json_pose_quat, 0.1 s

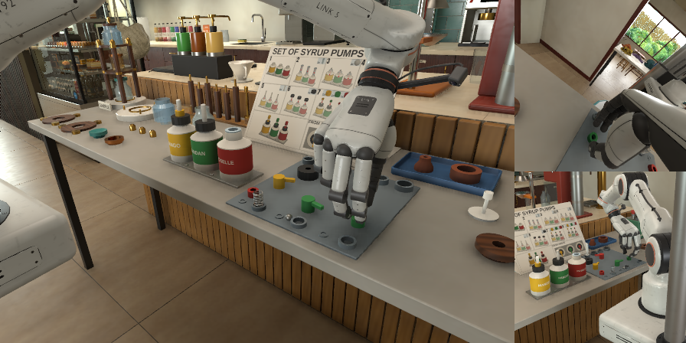R 521 -415 42, -1 0 -100, -100 5 1, 31, tips 22 40 176, 34 93 178, 9 93 178, -14 57 94, -30 56 85. Base. Camera 19 -576 338, 73 55 -41, 59 -81 -4
{"arm": {"position": [0.521, -0.415, 0.042], "rotation": [0.001, 0.689, -0.725, -0.002], "gripper": 0.031, "thumb": [0.022, 0.040, 0.176], "index": [0.034, 0.093, 0.178], "middle": [0.009, 0.093, 0.178], "ring": [-0.014, 0.057, 0.094], "little": [-0.030, 0.056, 0.085]}, "base": [0.000, 0.000, 0.000]}

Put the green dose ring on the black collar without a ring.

{"arm": {"position": [0.521, -0.414, 0.027], "gripper": 0.032, "index": [0.034, 0.094, 0.178]}}
